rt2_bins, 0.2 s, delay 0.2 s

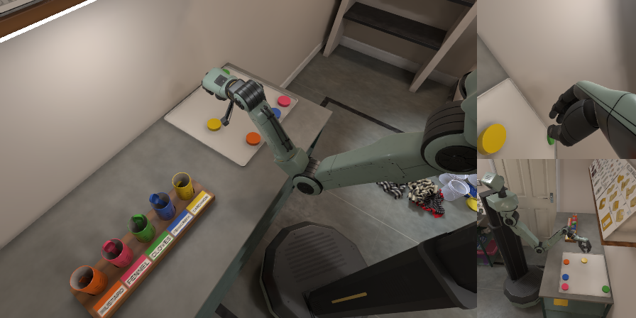R 637 352 173, 54 -18 -82, 74 57 36, 12, tips 20 40 149, 31 71 150, 8 72 150, -14 48 79. Base. Camera -75 526 822, 52 -20 -83, -31 -95 4

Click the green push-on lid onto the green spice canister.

0 169 108 121 146 129 114 229 128 126 128 128 129 128 128 129 129 128 128 129 128 128 128
